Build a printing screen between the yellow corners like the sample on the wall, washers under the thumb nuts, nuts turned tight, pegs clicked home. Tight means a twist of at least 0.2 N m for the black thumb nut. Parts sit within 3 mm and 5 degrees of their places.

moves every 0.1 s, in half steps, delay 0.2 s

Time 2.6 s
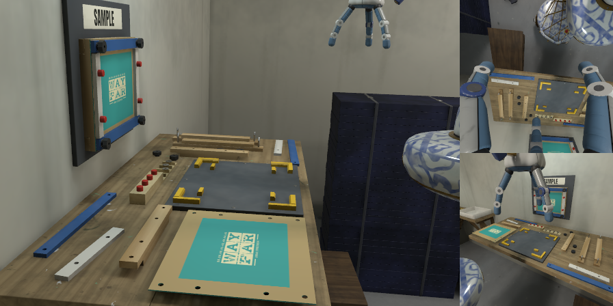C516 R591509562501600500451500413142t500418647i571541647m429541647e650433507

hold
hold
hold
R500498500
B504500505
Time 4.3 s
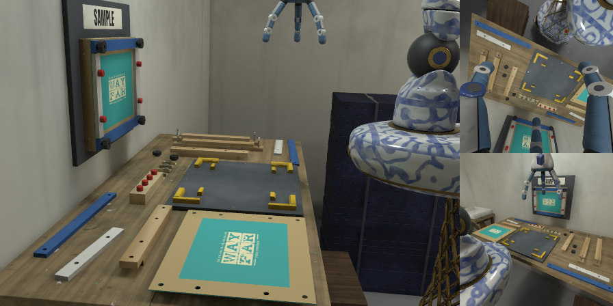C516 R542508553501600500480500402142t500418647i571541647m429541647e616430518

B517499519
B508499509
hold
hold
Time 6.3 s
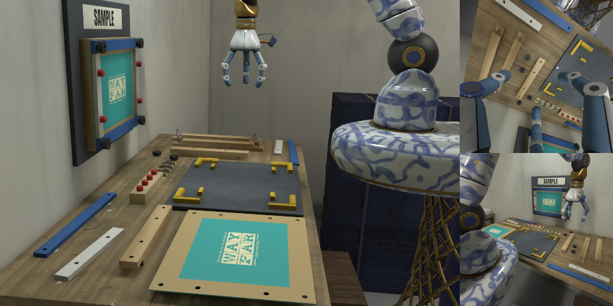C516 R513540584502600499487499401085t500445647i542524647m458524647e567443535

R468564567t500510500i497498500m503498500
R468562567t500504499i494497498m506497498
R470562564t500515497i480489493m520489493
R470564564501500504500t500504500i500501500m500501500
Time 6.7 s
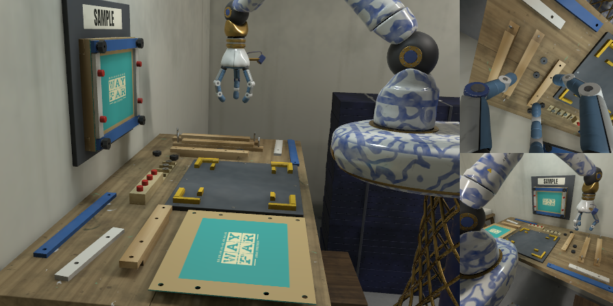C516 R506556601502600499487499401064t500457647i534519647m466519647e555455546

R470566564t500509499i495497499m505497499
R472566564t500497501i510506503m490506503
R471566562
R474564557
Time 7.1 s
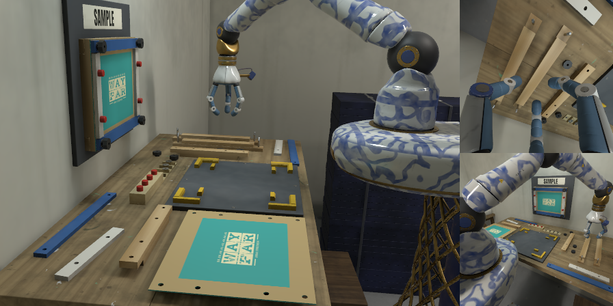C516 R500570615501600499487499401047t500466646i526515645m474515645e548471558

R479556544
R486542528
R493522514i501500500m499500500
hold
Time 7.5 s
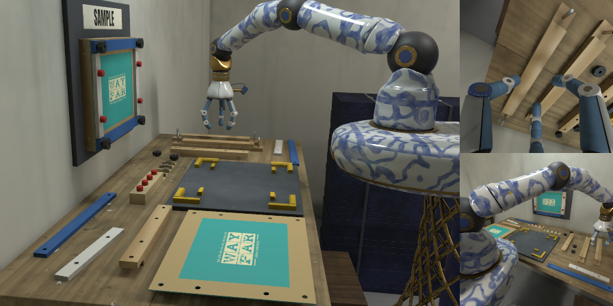C516 R495583626501600499488499401059t500462646i532519647m468519647e545490568

R500500500
hold
hold
hold
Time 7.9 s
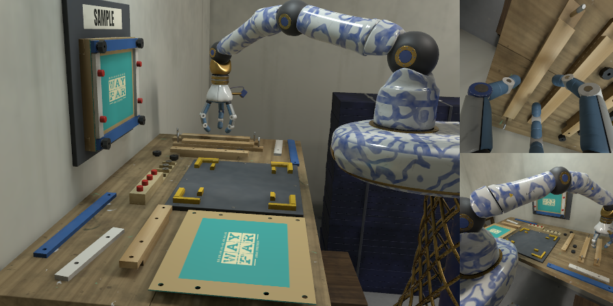C516 R495585627500600499487499401060t500462646i533519647m467519647e545494570

hold
R500512500
R502526500
R502530500
R502526500
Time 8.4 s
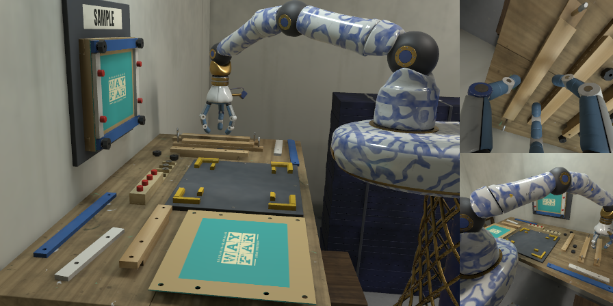C516 R495587627500600499487499401060t500462646i533519647m467519647e545494570

R502524500
R500520500
hold
hold
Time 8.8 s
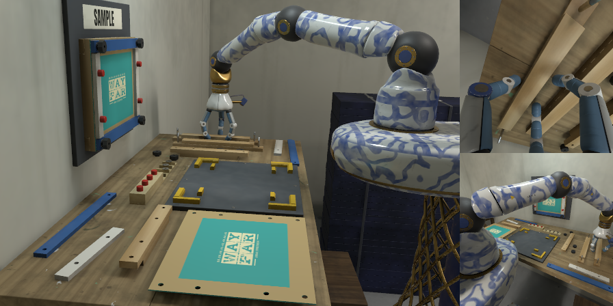C516 R495593627500600499487499401060t500462646i533519647m467519647e544498570

R500500500
hold
Rt500502500i498499500m502499500
R502502500t500505500i496497500m504497500
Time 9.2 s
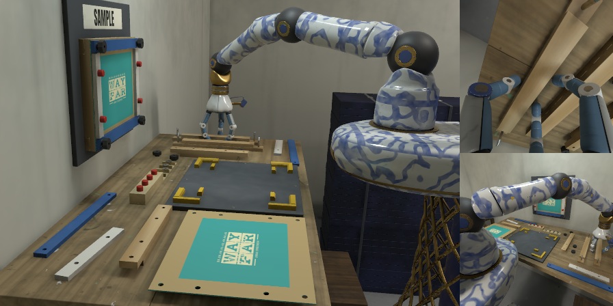C516 R495594627500600499487499401060t500462646i533519647m467519647e544499571

R502504500
Rt500505500i496498500m504498500
Rt500505500i496498500m504498500
R500500500i496498500m504498500
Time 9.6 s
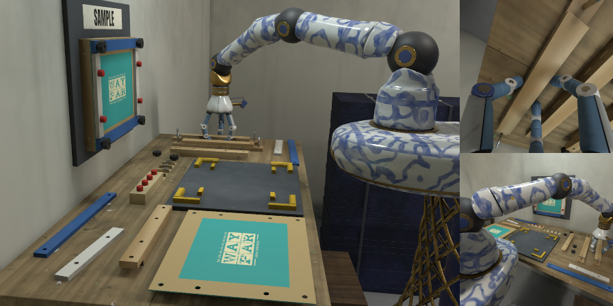C516 R495594627500600499487499401051t500467646i529517647m471517647e544499571

Rt500499500i496498500m504498500
Ri496498500m504498500
Ri496497500m504497500
Ri496497500m504497500
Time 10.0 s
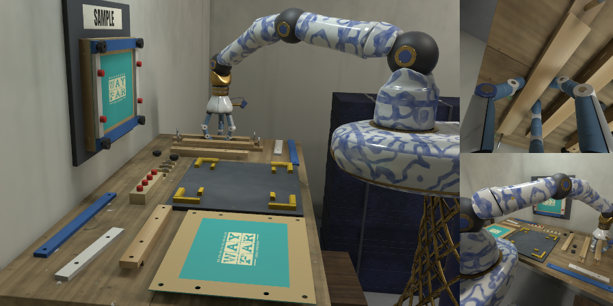C516 R495595627500600499487499401044t500469647i525515647m475515647e544499571

Ri496497500m504497500
Ri495497500m505497500
Ri495497500m505497500
Ri499500500m505497500
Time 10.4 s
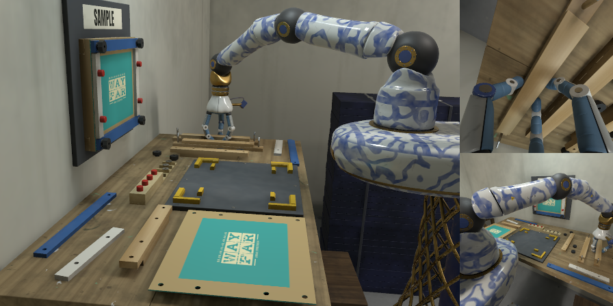C516 R495595627500600499487499401039t500467647i521512647m479512647e544499571

Rm505497500
Rm506497499
Rm506496499
Rm506496499
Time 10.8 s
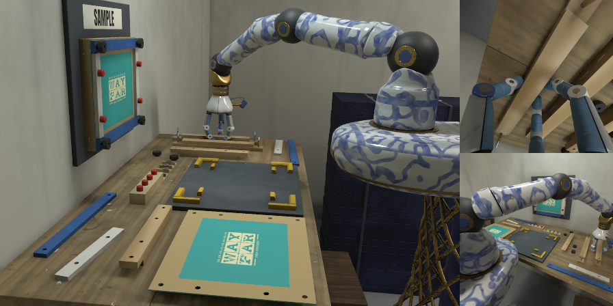C516 R495595627500600499487499401034t500466647i519511647m484510648e544499571

Rt500501500m505495499
Rt500501500m506495499
Rm506495499
Rm506495499
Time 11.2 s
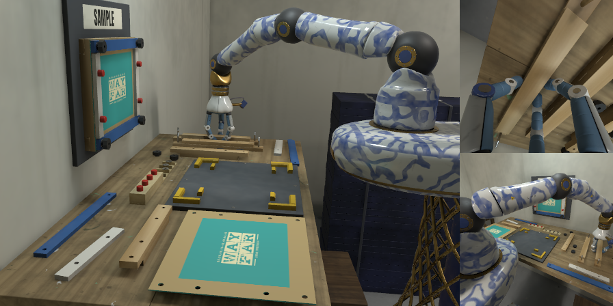C516 R495595627500600499487499401032t500466647i519511647m488509648e544499571

Rm507494499
Rt500504499i497498499m504495497
Rt500508498i493495497m508493494
Rt500511497i489493495m511491491
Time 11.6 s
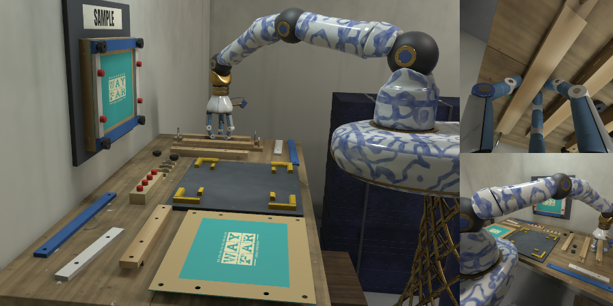C516 R495594627500600499487499401030t500464647i519511647m492507649e544499571

Rt500511497i490494495m511491492
Rt500511497i494496497
Ri498497499m507491495
R500496500m506490495
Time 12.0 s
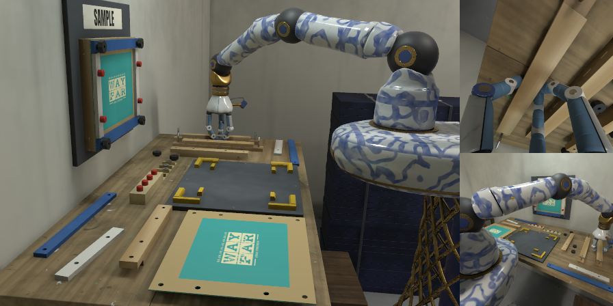C516 R495595627500600499487499401021t500466647i511507643m496507645e544499571

R502476498e496484491
R504454491500504500500
R509438467502512500500
R518432445502520498500m504489496
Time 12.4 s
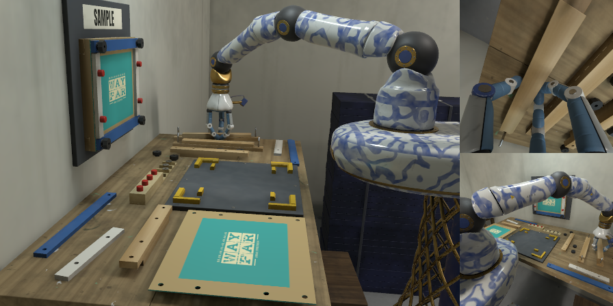C516 R495591626500600499487499401021t500466647i511507644m497507645e544497570

R526438424500528498500
R531450411500534498500
R532460405500538498500
R533468400500538498500i499497499m504488495
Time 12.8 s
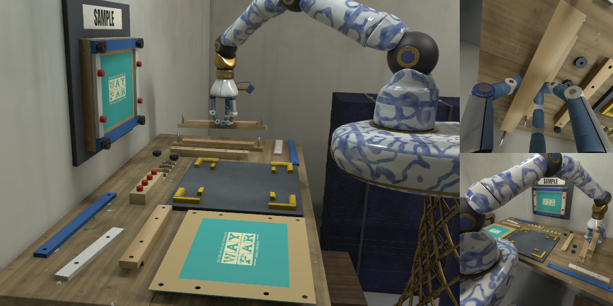C516 R500578613500600500470500405021t500466647i511507644m497507646e544478560

R535476400500538498500e513436421
R534480398500538498500
R532484398500540498500
R534488398499540496500
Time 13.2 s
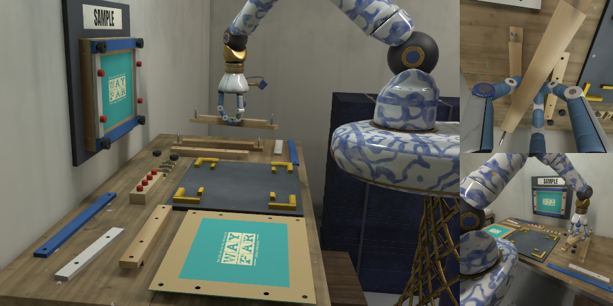C516 R507572592500600501444501417021t500466647i511507644m497507646e548461543

R534492398499540496500m503488495
R534496398499540496500
R534498398500538498500e523474431
R534502398500538498500
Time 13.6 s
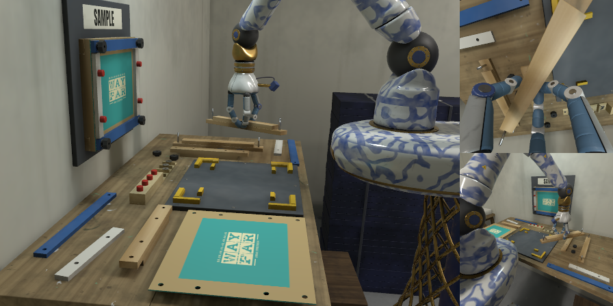C516 R514569570502600501422502438021t500465647i511507644m497507646e553451528

R534504398499540496500t500512496i500497499m502488495
R535506400499540496500
R535510400500538498500
R535516400500538498500
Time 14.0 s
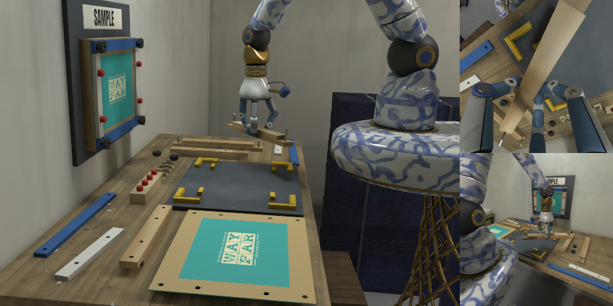C516 R521570550503600501408503460021t500465647i511506644m497506646e559445514

R533520402500538498500
R532528405499536496500e512506446
R531538411497534497500e499514449
R527546422498530498500e489518460
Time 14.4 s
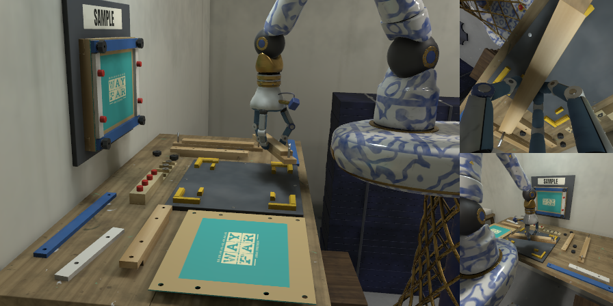C516 R529574526504600501400504491021t500465647i511506644m496506645e564443502

R517544451500520500500i501497500m502488496
R509538475498510500500
R502522491498504500500
hold
